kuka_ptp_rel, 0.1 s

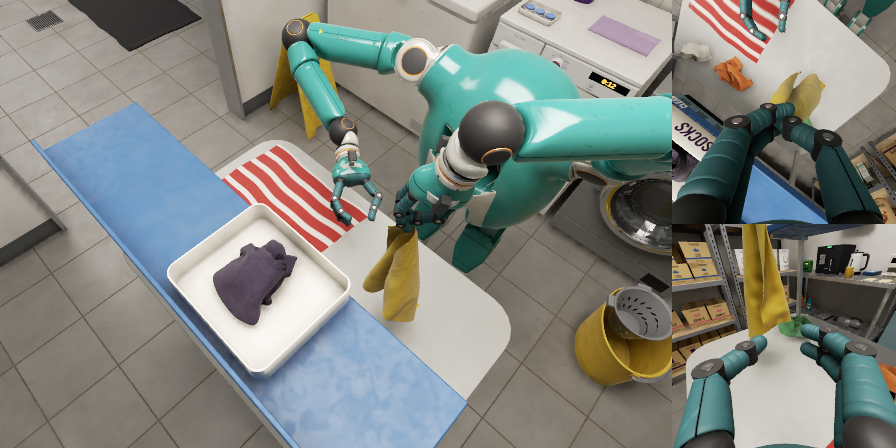R joints 54 85 -62 143 146 21 16, 411 -87 1027, 59 79 -15, 80 -60 2, 37, tips 0 -28 145, 12 26 146, -12 26 147. L joints 158 51 -122 80 -28 78 165, 475 67 1238, 6 -24 -97, -55 80 -23, 0, tips 0 -6 142, 12 3 143, -12 -1 147. Torso joints 460. Base. Camera 845 239 1809, -41 -37 -83, -70 72 2

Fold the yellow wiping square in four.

R: PTP_REL {A1 1.62, A2 -1.12, A3 -1.64, A4 -0.07, A5 1.69, A6 1.82, A7 -1.70}
R: GRIP(36.4)
L: PTP_REL {A1 -0.46, A2 -0.36, A3 0.08, A4 -0.92, A5 0.00, A6 0.28, A7 -0.38}
L: GRIP(0.2)
